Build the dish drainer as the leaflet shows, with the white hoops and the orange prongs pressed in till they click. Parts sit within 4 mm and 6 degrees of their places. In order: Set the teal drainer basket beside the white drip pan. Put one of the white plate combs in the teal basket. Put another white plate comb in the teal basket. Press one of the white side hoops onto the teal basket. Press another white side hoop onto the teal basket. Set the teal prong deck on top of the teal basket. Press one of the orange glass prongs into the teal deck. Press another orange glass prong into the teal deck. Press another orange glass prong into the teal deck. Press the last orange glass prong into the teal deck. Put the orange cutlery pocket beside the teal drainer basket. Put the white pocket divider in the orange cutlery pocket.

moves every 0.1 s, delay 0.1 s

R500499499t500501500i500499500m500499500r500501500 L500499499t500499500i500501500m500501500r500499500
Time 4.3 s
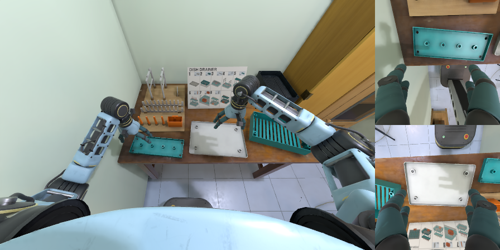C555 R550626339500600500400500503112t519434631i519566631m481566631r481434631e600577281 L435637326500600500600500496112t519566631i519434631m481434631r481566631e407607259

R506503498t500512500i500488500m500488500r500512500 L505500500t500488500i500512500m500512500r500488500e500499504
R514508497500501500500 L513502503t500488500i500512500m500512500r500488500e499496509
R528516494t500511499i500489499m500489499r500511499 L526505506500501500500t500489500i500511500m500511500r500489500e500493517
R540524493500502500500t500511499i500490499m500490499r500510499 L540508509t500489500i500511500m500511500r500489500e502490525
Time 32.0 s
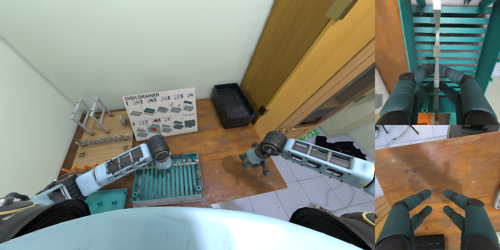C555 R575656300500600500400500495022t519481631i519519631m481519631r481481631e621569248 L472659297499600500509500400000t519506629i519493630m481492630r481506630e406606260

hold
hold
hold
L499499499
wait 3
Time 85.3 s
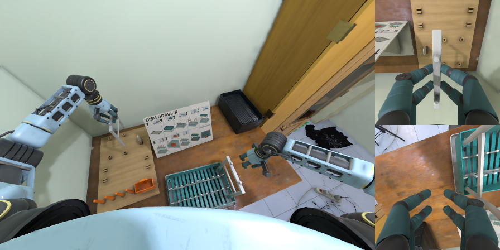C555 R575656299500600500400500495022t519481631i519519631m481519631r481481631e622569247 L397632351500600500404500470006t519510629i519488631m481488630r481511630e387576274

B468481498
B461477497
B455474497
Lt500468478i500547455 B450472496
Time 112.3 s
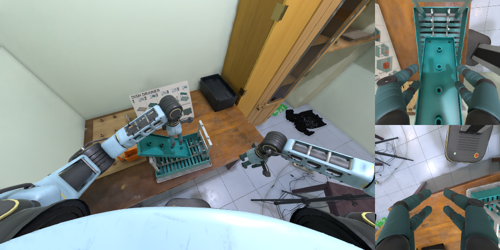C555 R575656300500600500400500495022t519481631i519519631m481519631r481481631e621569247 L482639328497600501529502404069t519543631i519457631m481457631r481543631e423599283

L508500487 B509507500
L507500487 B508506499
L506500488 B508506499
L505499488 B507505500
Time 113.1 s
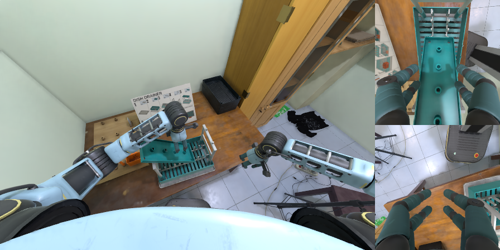C555 R575656300500600500400500495022t519481631i519519631m481519631r481481631e621569247 L487638320497600501530502405069t519543631i519457631m481457631r481543631e425601281

L502499495 B503502500
L501499496 B502501500
L501499496 B502501500
hold
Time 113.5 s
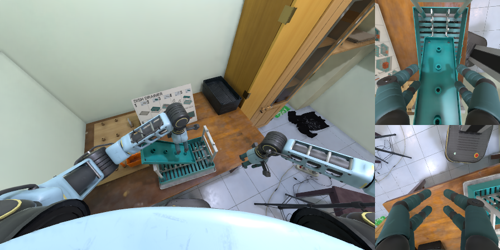C555 R575656300500600500400500495022t519481631i519519631m481519631r481481631e621569247 L488638319497600501530502405069t519543631i519457631m481457631r481543631e425602281

hold
hold
hold
L499501499499500503500
L498503499498500507500e506493510
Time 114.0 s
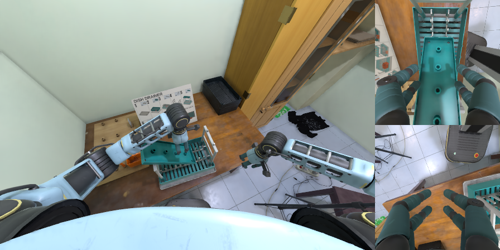C555 R575656300500600500400500495022t519481631i519519631m481519631r481481631e621569248 L489638318497600501530502405069t519543631i519457631m481457631r481543631e425602281

L497505499496500511500e510488516
L497507498495500514500e513485520
L497508498494500517500e517483521
L496508498494500518500e520483520
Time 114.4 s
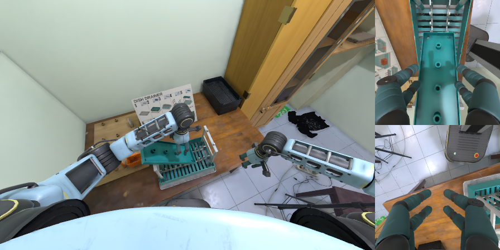C555 R575656300500600500400500495022t519481631i519519631m481519631r481481631e621569248 L488640318487599497530501405069t519543631i519457631m481457631r481543631e428599285

L496508498494500518500e521480521
L496509498494500518500e522478521
L496509498494499518500e524476520
L496509498494499518500e527477517
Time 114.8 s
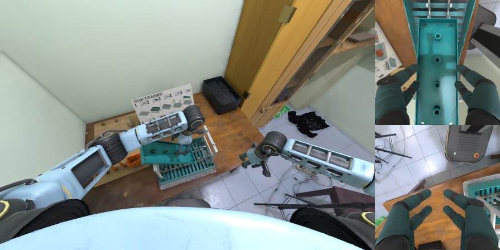C555 R575656300500600500400500495022t519481631i519519631m481519631r481481631e621569248 L487643317466594490529501404069t519543631i519457631m481457631r481543631e435593292

L496509498494499517500e530478514
L496508499494500517500e532481510
L496507499494500516500e533484506
L496507499495500514500e532488502
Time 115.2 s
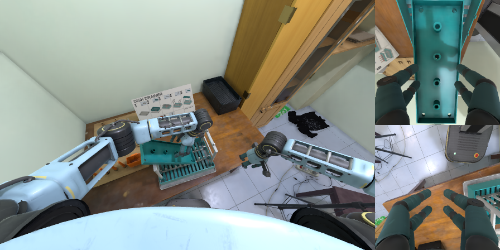C555 R575656300500600500400500495022t519481631i519519631m481519631r481481631e621569248 L485646317447583483530500405069t519543631i519457631m481457631r481543631e444586297

L496505499496500512500e527491499
L497504499498500509500e522494498
L498502499499500505500
hold
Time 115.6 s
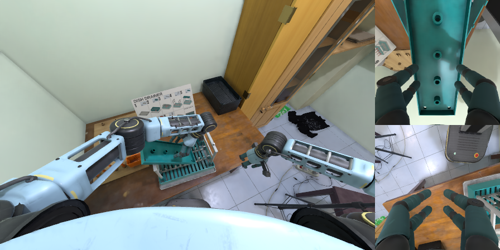C555 R575656300500600500400500495022t519481631i519519631m481519631r481481631e621569248 L484648317435573479530499405069t519543631i519457631m481457631r481543631e454582297

hold
hold
hold
L495504497e498498501
L490509496e495497503
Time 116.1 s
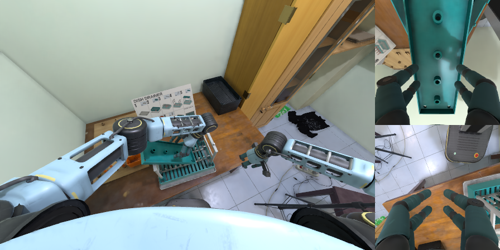C555 R575656300500600500400500495022t519481631i519519631m481519631r481481631e621569248 L484648317434572479530500405069t519543631i519457631m481457631r481543631e455582297

L487512495e493496504
L485513495e493496504
L487512495e494496503
L489510496e496497502
